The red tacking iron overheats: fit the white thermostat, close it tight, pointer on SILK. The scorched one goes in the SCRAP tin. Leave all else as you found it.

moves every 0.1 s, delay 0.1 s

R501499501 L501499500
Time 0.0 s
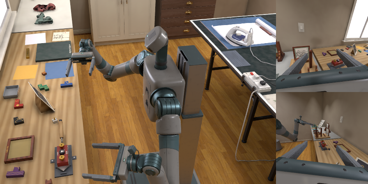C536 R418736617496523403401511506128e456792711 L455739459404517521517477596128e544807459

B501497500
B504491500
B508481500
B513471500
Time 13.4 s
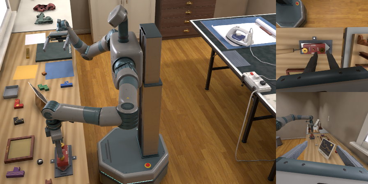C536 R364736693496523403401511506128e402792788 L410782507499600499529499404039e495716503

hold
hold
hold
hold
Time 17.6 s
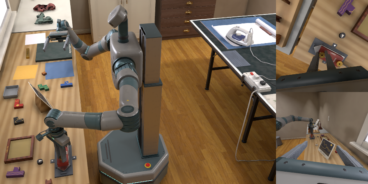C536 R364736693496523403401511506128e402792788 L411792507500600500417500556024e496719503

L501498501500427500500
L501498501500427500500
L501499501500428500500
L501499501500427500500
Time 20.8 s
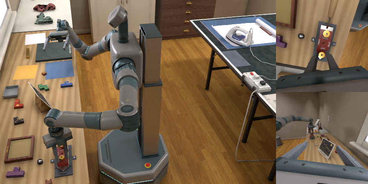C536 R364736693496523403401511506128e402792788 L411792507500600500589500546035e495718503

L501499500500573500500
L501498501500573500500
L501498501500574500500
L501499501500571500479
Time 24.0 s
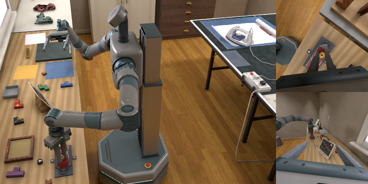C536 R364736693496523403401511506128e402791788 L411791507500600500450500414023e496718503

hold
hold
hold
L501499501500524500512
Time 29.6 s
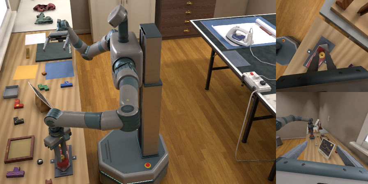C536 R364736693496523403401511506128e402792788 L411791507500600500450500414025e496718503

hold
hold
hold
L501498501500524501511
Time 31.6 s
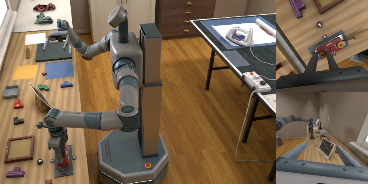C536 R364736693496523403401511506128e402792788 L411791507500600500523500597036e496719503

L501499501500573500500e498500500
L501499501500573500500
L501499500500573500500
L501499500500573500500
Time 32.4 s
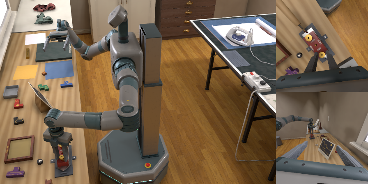C536 R364736693496523403401511506128e402792788 L411791507500600500593500464036e496719503

L501499501500535500500
L501499500500489500500
L501499501500451500500
L501499501500434500500e497498500
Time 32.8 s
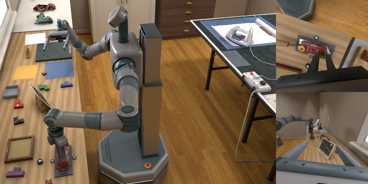C536 R364736693496523403401511506128e402792788 L411791507500600500566500425023e496719503

L501499501500428500500
L501499501500427500500
L501499501500427500500
L501499501500427500500e498499500
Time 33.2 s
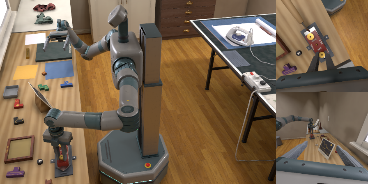C536 R364736693496523403401511506128e402792788 L411791507500600500600500494023e496719503

L501499501500426500500
L501499501500426500500
L501499501500426500500
L501499501500427500500
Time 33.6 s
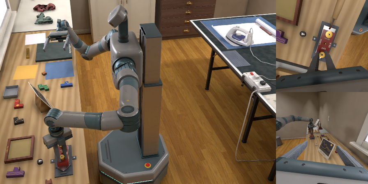C536 R364736693496523403401511506128e402792788 L411791507500600500570500572023e496719503

L501499501500427500500e498499500
L501499501500427500500
L501499500500427500500
L501499500500426500500
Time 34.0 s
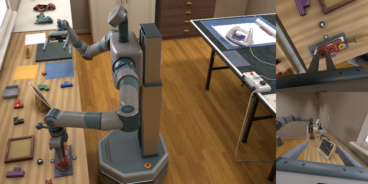C536 R364736693496523403401511506128e402792788 L411791507500600500492500600023e496719503

L501499500500426500500
L501499500500426500500e498499500
L501499500500427500500
L501499500500427500500
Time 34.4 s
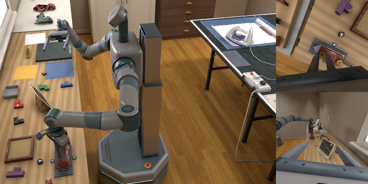C536 R364736693496523403401511506128e402792788 L411791507500600500419500559023e496718503

L501499500500427500500
L501499500500426500500
L501499500500426500500e499499500
L501499500500427500500
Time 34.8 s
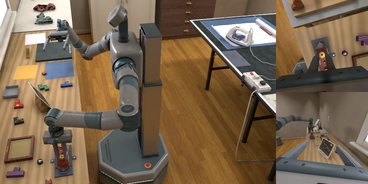C536 R364736693496523403401511506128e403791788 L411791507500600500403500478023e496718503

L501499500500427500500
L501499500500441500500
L501499500500464500500
hold
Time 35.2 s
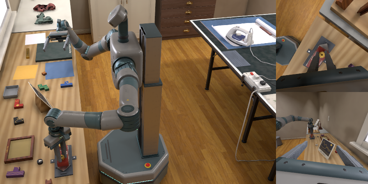C536 R364736693496523403401511506128e402792788 L411791507500600500450500414023e496718503

hold
hold
hold
L501499500500524500512
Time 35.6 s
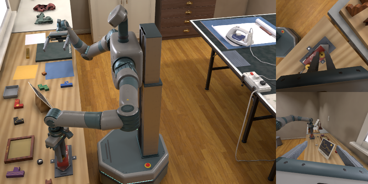C536 R364736693496523403401511506128e402791788 L411791507500600500462500407023e496718503

L501499500500548500500
L501499500500566500500e498500500
L501499501500572500500
L501499501500573500500
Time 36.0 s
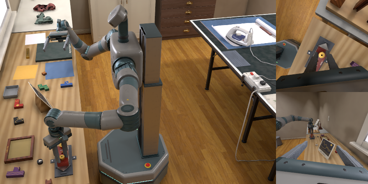C536 R364736693496523403401511506128e402792788 L411791506500600500428500431035e496718503

L501498501500573500500
L501498501500573500500
L501499501500573501500e498501500
L501499501500573501500
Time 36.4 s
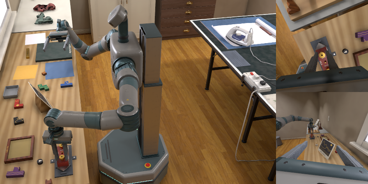C536 R364736693496523403401511506128e402792788 L411791507500600500400500509035e495718503

L501499501500573500500
L501498501500574500500
L501498501500574500500e497499500
L501499501500573500500
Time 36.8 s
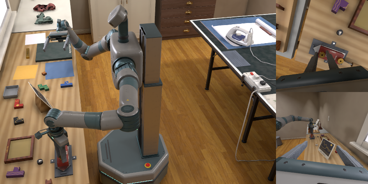C536 R364736693496523403401511506128e402792788 L411791507500600500442500581035e495718503

L501499501500573500500
L501499501500573500500
L501499501500574500500
L501499501500574500500
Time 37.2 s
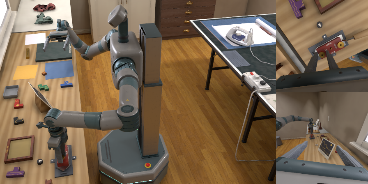C536 R364736693496523403401511506128e402792788 L411791507500600500523500597035e495718503

L501499500500573500500e498501500
L501499500501573500500
L502499501501573500500
L501498501500573500500
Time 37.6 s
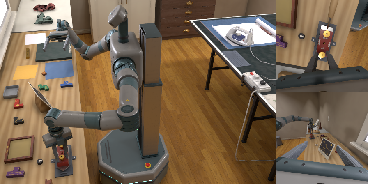C536 R364736693496523403401511506128e402792788 L411791507500600500589500546035e495719503

L501498501500573500500
L501498501500574500500
L501499501500574500500
L501499500500570500480e499503499
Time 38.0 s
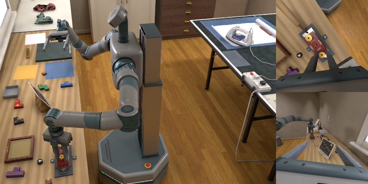C536 R364736693496523403401511506128e402792788 L411791507500600500593500464035e495718503

L501499500500535500500
L501499500500489500500
L501499501500452500500
L501499501500434500500
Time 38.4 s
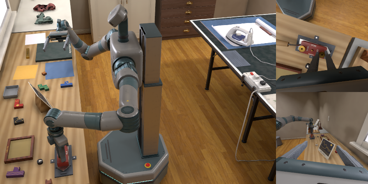C536 R364736693496523403401511506128e403791788 L411791507500600500566500425025e495719503

L501499501500428500500
L501499501500427500500
L501499501500427500500
L501499501500427500500
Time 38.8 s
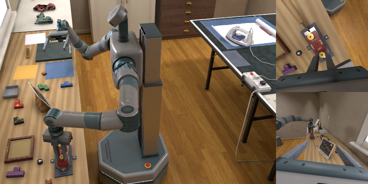C536 R364736693496523403401511506128e403791788 L411791507500600500600500494025e495719503

L501499501500426500500
L501499501500426500500e499501500
L501499501500426500500
L501499501500427500500
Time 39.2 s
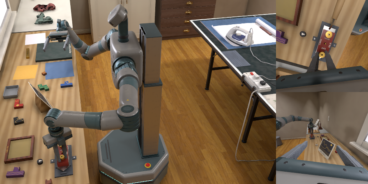C536 R364736693496523403401511506128e403791788 L411791507500600500570500572025e496718503

L501499501500427500500
L501499501500427500500
L501499500500426500500
L501499500500426500500e498500500
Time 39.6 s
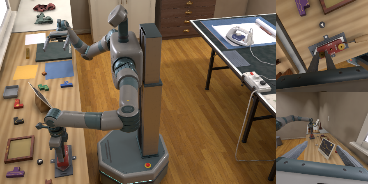C536 R364736693496523403401511506128e403791788 L411791507500600500492500600025e496719503

L501499500500426500500
L501499500500427500500
L501499500500427500500
L501499500500427500500
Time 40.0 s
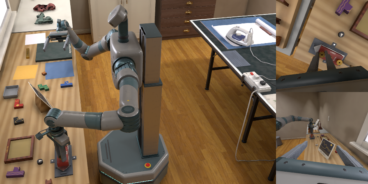C536 R364736693496523403401511506128e402792788 L411791507500600500419500559025e496719503

L501499500500426500500
L501499500500426500500
L501498500500427500500e498499500
L501497500500427500500
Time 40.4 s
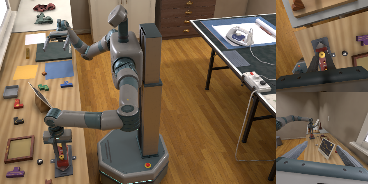C536 R364736693496523403401511506128e402792788 L411791507500600500403500477025e496718503

L501496501500427500500
L501496501500441500500
L501497501500464500500
hold
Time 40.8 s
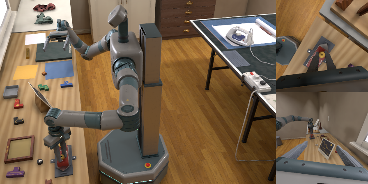C536 R364736693496523403401511506128e402792788 L411790507500600500450500414025e496718503

hold
hold
hold
L501496501
L501492501500502500500
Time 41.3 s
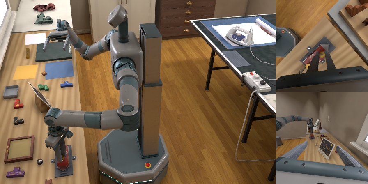C536 R364736693496523403401511506128e402792788 L411790507500600500462500407025e496718503

L497487500500512500500
L493485499500525500500
L485487497500542500500e481477503
L478492496499555500500e475475504
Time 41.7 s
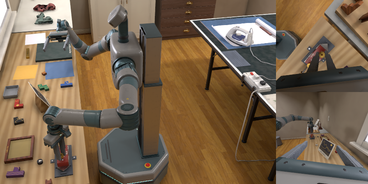C536 R364736693496523403401511506128e402792788 L410787506500600500451500413025e495715503

L475498496499564501500e473478504
L474503496500567501500e471483504
L476507496500569501500
L478510496500569501500
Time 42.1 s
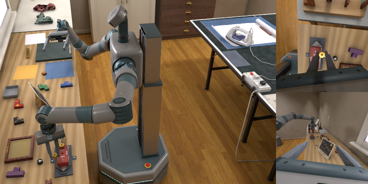C536 R364736693496523403401511506128e402791788 L402786505500600500407500463025e486708504

L480512497500569501500
L482514497500569501500
L483516497500569501500e478501503
L485519498500569501500e479506502
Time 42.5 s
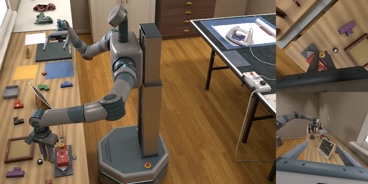C536 R364736693496523403401511506128e403791788 L395790503500600500409500542025e478705505

L488522498500568501500e480507502
L491524498500565501500e482505502
L494523499500555501500e483500503
L497519500500541501500
